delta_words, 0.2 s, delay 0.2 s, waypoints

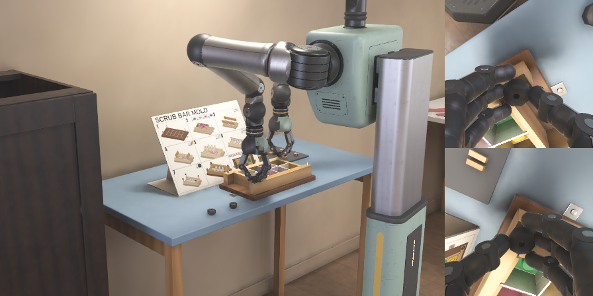R 220 715 2366, 0 100 -1, 95 0 -30, 22, tips 0 -18 144, 23 12 145, 0 22 147, -23 12 145. L 109 715 2075, 1 100 0, -99 1 -12, 22, tips 0 18 145, 23 -12 145, 0 -21 147, -23 -14 145. Base. Camera 1638, 0 28 96, 100 1 0

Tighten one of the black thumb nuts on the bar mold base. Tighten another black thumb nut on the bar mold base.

R right 2 away 1 cw 53 close 16t500506498i500501500m500490497r500501500 L right 1 down 1 away 2 cw 52 close 16t500494498i500499500m500509498r500498501 B500500500
